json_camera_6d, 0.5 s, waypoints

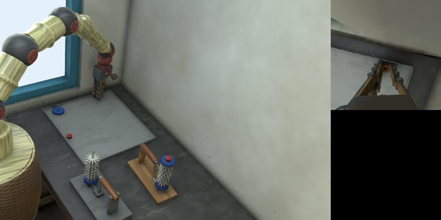R -345 -82 2067, -23 74 63, 58 -41 70, 22. Base. Camera 1295, 17 -77 -62
{"arm": {"position": [-0.345, -0.082, 2.067], "rotation": [-0.780, -0.525, 0.341, 0.583, -0.412, 0.700], "gripper": 0.022}, "base": [0.000, 0.000, 0.000]}

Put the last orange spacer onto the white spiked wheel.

{"arm": {"position": [-0.331, -0.082, 1.995], "rotation": [-0.766, -0.536, 0.356, 0.604, -0.407, 0.685], "gripper": 0.000}, "base": [0.000, 0.000, 0.000]}
